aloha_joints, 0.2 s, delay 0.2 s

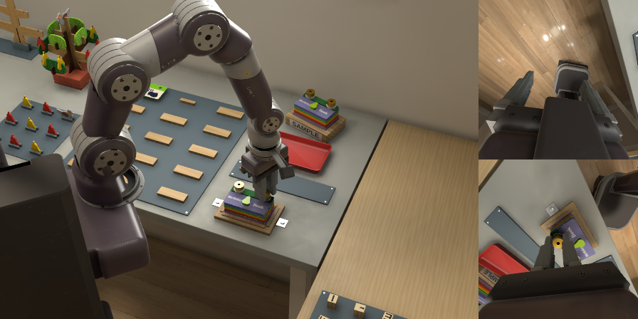R joints 88 19 38 103 1 19 -109, 72 -518 64, 1 -1 -100, -34 94 -1, 20. L joints 7 34 12 104 0 30 -7, 451 235 100, 0 0 -100, 0 -100 0, 94. Torso joints 727. Base. Camera -987 -96 1235, 69 -24 -69, -35 -94 -3
[0.121, 0.599, 0.207, 1.813, -0.002, 0.523, -0.120, 1.00, 1.542, 0.333, 0.665, 1.805, 0.020, 0.328, -1.906, 0.21, 0.727, 0.000, 0.000, 0.000]

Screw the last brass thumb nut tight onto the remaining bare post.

[0.121, 0.599, 0.207, 1.814, -0.002, 0.523, -0.120, 1.00, 1.540, 0.337, 0.664, 1.809, 0.010, 0.319, -0.978, 0.15, 0.727, 0.000, 0.000, 0.000]
